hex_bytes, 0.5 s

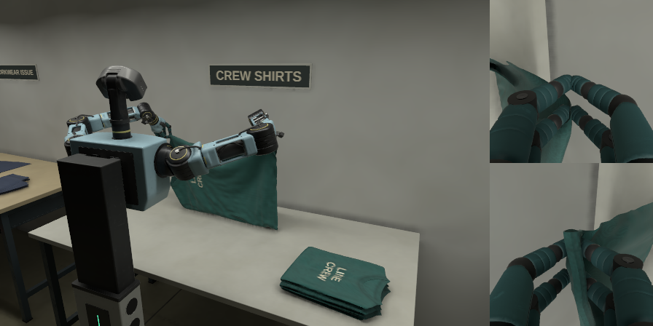R 115 416 1604, 29 69 66, -31 73 -61, 0, tips 18 -4 131, 19 9 132, -19 8 132, -19 -6 131. L -430 416 1872, 29 69 67, 31 -73 61, 0, tips 19 4 131, 19 -5 133, -19 -7 133, -19 5 132. Base. Camera 865, 0 30 95, 100 2 0

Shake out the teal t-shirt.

827B6981E65281F80EFFF8008008008008008008008008008008008007DE4948169B27EA7EEFFF800800800800800800800800800800800800800800800
